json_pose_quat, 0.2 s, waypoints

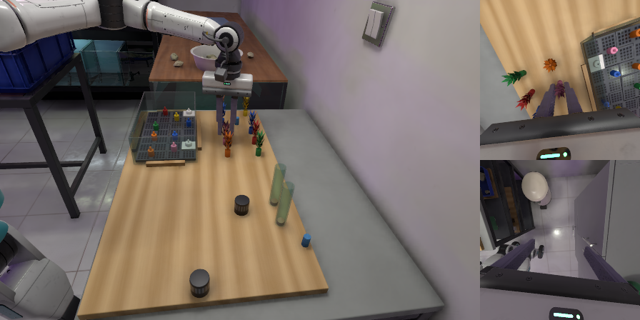R 460 -420 233, 0 0 -100, 0 -100 0, 128. L 470 504 67, 0 0 -100, -100 -4 0, 23. Base. Camera 542 -206 486, -3 81 -59, 100 8 6
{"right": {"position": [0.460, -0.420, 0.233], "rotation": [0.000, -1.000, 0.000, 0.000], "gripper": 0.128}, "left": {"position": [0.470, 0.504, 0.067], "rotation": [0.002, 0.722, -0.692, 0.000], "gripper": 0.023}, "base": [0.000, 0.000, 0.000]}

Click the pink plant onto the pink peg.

{"left": {"position": [0.470, 0.504, 0.066], "gripper": 0.000}}
